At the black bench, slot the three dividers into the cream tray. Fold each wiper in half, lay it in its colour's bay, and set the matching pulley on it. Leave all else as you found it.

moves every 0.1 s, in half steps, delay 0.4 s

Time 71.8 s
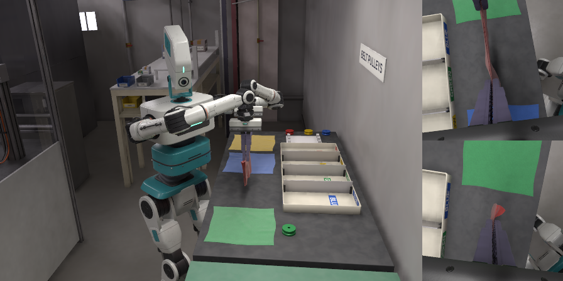C520 R528658621499599490401500515003e463603595 L535658663495594466401500515003e577628741

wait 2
B500500501
B500500508
B501500519
R502500502 B503500531
L502500502 B504500542
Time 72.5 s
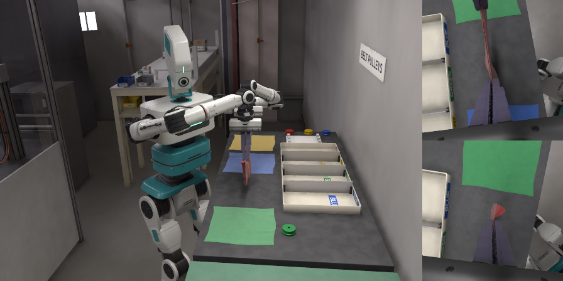C520 R528658621499599490401500515003e463603595 L535658663495594466401500515003e577628741

B504500552
B504500561
R500500502 B504501568
L500500502 B505501572
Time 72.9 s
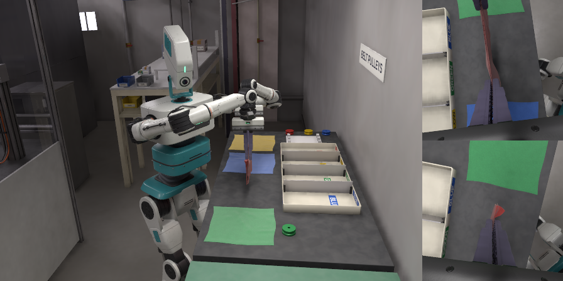C520 R533658625499599490401500510003e469603596 L537658667497594466400500510003e575628747

B506500575
B506500576
B505500576
B505501573
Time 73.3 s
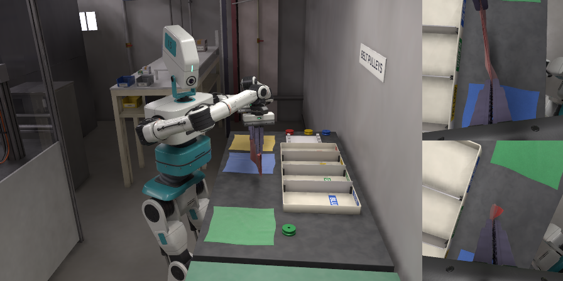C520 R546658641501599490400500492003e489603600 L543658683503594466400500492003e566628769

B505501568
B505500561
B504500553
B503500544
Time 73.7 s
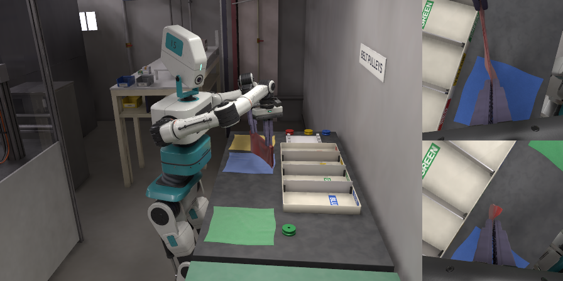C520 R559658664503599490405500469003e513603611 L546658704510594468405500469003e549628792

B502500533
R500500498 B501500522
L500500498 B501500510
L500500496
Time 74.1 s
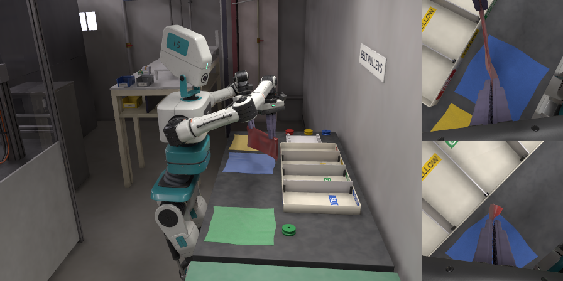C520 R566658684505599491412500452003e530603624 L545658721516594470413500452003e531628809

R500500498 B500500501
B500500503
L500498502 B500500505
B500500507
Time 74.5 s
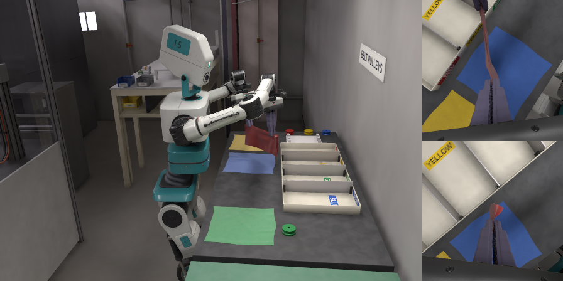C520 R567658692506599491416500445003e536603629 L544658728519594471416500445003e523628814

B501500508
B501500509
B501500511
B501500512
